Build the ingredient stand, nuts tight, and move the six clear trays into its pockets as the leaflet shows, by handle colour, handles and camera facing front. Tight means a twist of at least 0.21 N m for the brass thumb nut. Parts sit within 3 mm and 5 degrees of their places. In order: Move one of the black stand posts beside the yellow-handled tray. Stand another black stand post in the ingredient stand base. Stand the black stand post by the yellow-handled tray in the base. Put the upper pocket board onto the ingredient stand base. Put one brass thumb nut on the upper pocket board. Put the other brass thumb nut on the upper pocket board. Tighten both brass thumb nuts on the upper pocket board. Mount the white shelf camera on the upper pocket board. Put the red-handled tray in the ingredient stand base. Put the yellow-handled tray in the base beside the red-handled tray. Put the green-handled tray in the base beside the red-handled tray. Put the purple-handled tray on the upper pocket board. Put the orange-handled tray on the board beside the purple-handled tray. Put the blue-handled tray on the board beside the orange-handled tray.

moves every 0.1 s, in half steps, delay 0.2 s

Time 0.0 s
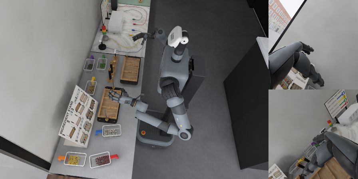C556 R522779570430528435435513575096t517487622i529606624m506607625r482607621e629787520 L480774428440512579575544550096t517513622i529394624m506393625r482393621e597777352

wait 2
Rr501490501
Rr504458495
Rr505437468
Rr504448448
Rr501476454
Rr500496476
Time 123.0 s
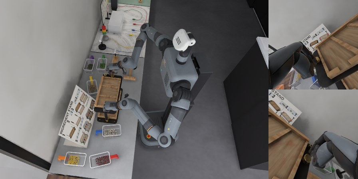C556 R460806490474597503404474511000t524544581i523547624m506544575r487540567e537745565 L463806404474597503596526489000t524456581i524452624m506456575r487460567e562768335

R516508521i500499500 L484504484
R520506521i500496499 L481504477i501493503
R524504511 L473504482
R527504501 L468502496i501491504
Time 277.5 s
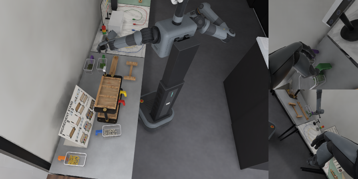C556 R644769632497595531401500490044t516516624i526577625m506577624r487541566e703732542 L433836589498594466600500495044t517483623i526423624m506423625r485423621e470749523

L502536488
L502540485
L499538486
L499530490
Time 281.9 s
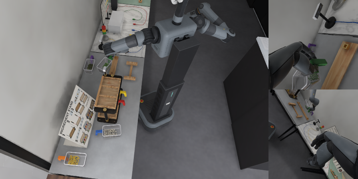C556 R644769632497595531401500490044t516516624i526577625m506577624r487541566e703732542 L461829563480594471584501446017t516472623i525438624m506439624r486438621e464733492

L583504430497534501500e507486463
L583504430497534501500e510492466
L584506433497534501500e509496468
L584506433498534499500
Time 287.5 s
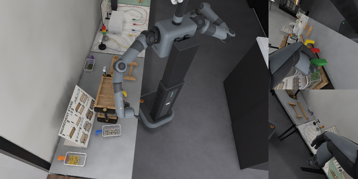C556 R644769632497595531401500490044t516516624i526577625m506577624r487541566e703732542 L491839420462592507488502401017t517472623i525439624m506439624r486439621e487738453

L494510499506500501500
L497510501
L498506496
L499502493
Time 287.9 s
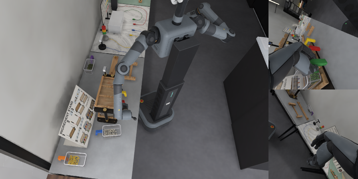C556 R644769631497595531401500490044t516516624i526577625m506577624r487541566e703732542 L488842420463592511488507401017t517472623i525439624m506439624r486439621e490741452

L500502496495500501500
L502504501492500502500
L501506507490500501500
L500506509490500501500
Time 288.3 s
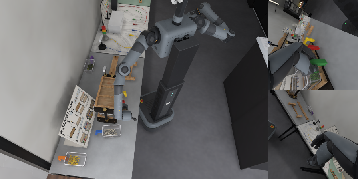C556 R644769631497595531401500490044t516516624i526577625m506577624r487541566e703732542 L488843419462592509488505401017t517472623i525439624m506439624r486439621e489741453

L501504507492500502500
L502502504
hold
hold
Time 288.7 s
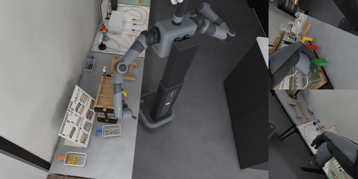C556 R644769632497595531401500490044t516516624i526577625m506577624r487541566e703732542 L488844420462592503488498401017t517472623i525439624m506439624r486439621e487739454

L499500502500500500500t504469489i499518493m500509497r500504499
Lt501489497i500506498m500503499r500501500
Lt500501500i500499500m500499500r500499500
Lt500501500i500499500r500499500
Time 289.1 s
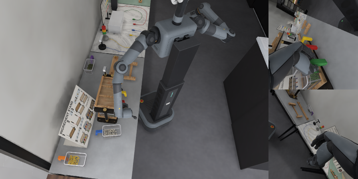C556 R644769632497595531401500490044t516516624i526577625m506577624r487541566e703732542 L488844421462592503488498401018t517473623i525438624m506439625r486439621e486739454

Lt500501500i500498500m500498500r500498500
Lt500501500i500498500m500498500r500497500
Lt500504500i501494500m500493500r499493500
Lt500509500i501489500m500488500r499489500
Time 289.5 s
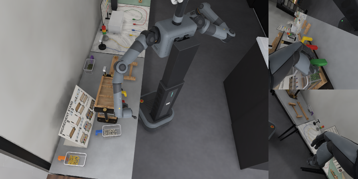C556 R644769632497595531401500490044t516516624i526577625m506577624r487541566e703732542 L488844421462592503488498401023t517476624i525436625m506437625r486437621e486739454

Li501489500m500488500r499489500
Lt500505500r499492500
hold
hold
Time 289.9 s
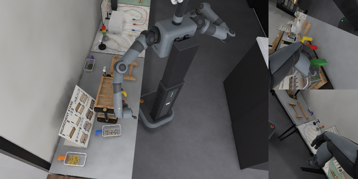C556 R644769632497595531401500490044t516516624i526577625m506577624r487541566e703732542 L488844421462592503488498401043t517484624i526424625m506424625r485425621e486739454

hold
hold
L505490499t500499500
L510474499
L519452499e480472507
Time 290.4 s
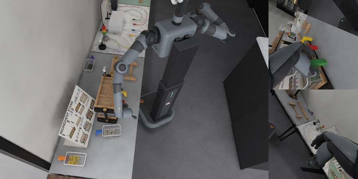C556 R644769632497595531401500490044t516516624i526577625m506577624r487541566e703732542 L489843421462592503488498401044t517484624i526424625m506423625r485423621e486738454

L529434502
L537428519
L543432541
L545446567
